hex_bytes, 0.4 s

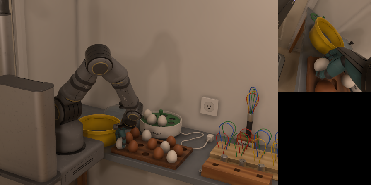R -52 821 1676, 1 100 0, -40 0 92, 38, tips 13 14 105, 18 65 105, 4 63 105. Base. Camera 1701, 1 33 94, 100 -3 0

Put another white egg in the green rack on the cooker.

78282A6347FF7FE80EBCA8078397F17F57D07FC7FF7D27F8800800800
